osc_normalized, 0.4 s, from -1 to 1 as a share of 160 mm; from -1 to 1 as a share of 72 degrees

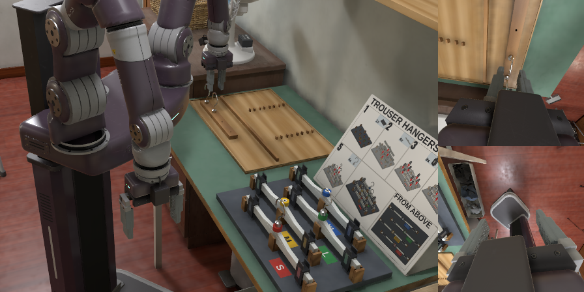R 310 -277 212, 0 0 -100, -52 -85 0, 94. L 44 513 124, 0 0 -100, -63 -78 0, 28. Base. Camera 780 -980 931, -36 76 -53, 89 46 6

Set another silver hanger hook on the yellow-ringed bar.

[0.000, 0.000, 0.000, 0.000, 0.000, 0.000, -1.00, 0.002, 0.007, -0.135, 0.000, 0.000, -0.003, 0.40, 0.000, 0.000, 0.000]
